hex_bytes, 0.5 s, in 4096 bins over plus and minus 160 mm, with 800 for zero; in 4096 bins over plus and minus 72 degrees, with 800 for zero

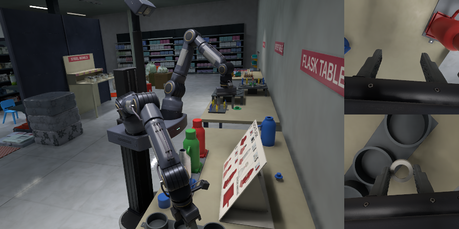R 28 610 623, 19 98 10, 46 0 -89, 40. L 295 384 1295, 0 100 0, -100 0 5, 67. Base. Camera 690, -2 30 95, 100 6 0

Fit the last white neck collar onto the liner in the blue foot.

8067FF8007F87F27FFB288037FD80280080080063D796953751
